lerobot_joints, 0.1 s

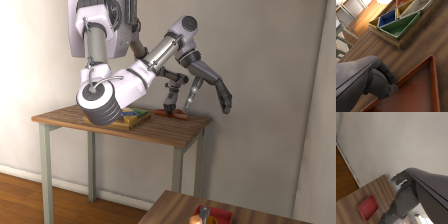R joints 12 46 137 -147 107 -159, 391 -297 302, -4 -24 -97, 100 2 -5, 96, tips 15 -12 123, 26 105 124, 5 106 125, -16 106 122, -40 102 103. L joints 11 54 43 62 -89 -161, 246 725 36, 17 28 -94, 49 81 33, 0, tips 15 -38 124, 21 -53 124, 5 -52 125, -11 -40 64, -27 -38 57. Torso joints 595. Base. Camera 315 -1167 489, -4 97 -23, 100 5 5
{"right_j1.pos": 11.6, "right_j2.pos": 45.6, "right_j3.pos": 137.4, "right_j4.pos": -147.0, "right_j5.pos": 106.8, "right_j6.pos": -159.1, "right_grip.pos": 100, "right_thumb_x.pos": 15.0, "right_thumb_y.pos": -12.1, "right_thumb_z.pos": 123.1, "right_index_x.pos": 25.9, "right_index_y.pos": 105.4, "right_index_z.pos": 124.4, "right_middle_x.pos": 5.0, "right_middle_y.pos": 106.3, "right_middle_z.pos": 125.3, "right_ring_x.pos": -16.1, "right_ring_y.pos": 106.2, "right_ring_z.pos": 121.7, "right_little_x.pos": -39.7, "right_little_y.pos": 102.0, "right_little_z.pos": 103.2, "left_j1.pos": 10.5, "left_j2.pos": 53.6, "left_j3.pos": 42.6, "left_j4.pos": 62.1, "left_j5.pos": -89.1, "left_j6.pos": -160.8, "left_grip.pos": 0, "left_thumb_x.pos": 15.0, "left_thumb_y.pos": -38.2, "left_thumb_z.pos": 123.5, "left_index_x.pos": 20.9, "left_index_y.pos": -52.7, "left_index_z.pos": 124.4, "left_middle_x.pos": 5.0, "left_middle_y.pos": -52.0, "left_middle_z.pos": 124.6, "left_ring_x.pos": -11.3, "left_ring_y.pos": -39.9, "left_ring_z.pos": 63.5, "left_little_x.pos": -27.1, "left_little_y.pos": -37.7, "left_little_z.pos": 57.5, "t1.pos": 594.6, "forward.pos": 0.0, "left.pos": 0.0, "turn_left.pos": 0.0}

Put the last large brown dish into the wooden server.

{"right_j1.pos": 11.6, "right_j2.pos": 45.6, "right_j3.pos": 137.4, "right_j4.pos": -147.0, "right_j5.pos": 106.8, "right_j6.pos": -159.1, "right_grip.pos": 100, "right_thumb_x.pos": 15.0, "right_thumb_y.pos": -12.0, "right_thumb_z.pos": 123.1, "right_index_x.pos": 25.9, "right_index_y.pos": 105.4, "right_index_z.pos": 124.4, "right_middle_x.pos": 5.0, "right_middle_y.pos": 106.3, "right_middle_z.pos": 125.3, "right_ring_x.pos": -16.1, "right_ring_y.pos": 106.2, "right_ring_z.pos": 121.8, "right_little_x.pos": -39.7, "right_little_y.pos": 102.0, "right_little_z.pos": 103.2, "left_j1.pos": 10.4, "left_j2.pos": 53.6, "left_j3.pos": 42.7, "left_j4.pos": 62.2, "left_j5.pos": -89.0, "left_j6.pos": -160.7, "left_grip.pos": 1, "left_thumb_x.pos": 20.1, "left_thumb_y.pos": -73.2, "left_thumb_z.pos": 105.0, "left_index_x.pos": 20.0, "left_index_y.pos": -35.4, "left_index_z.pos": 116.5, "left_middle_x.pos": 5.0, "left_middle_y.pos": -35.3, "left_middle_z.pos": 114.8, "left_ring_x.pos": -11.3, "left_ring_y.pos": -39.9, "left_ring_z.pos": 60.6, "left_little_x.pos": -27.1, "left_little_y.pos": -37.7, "left_little_z.pos": 55.9, "t1.pos": 594.6, "forward.pos": -0.2, "left.pos": -0.1, "turn_left.pos": 0.0}
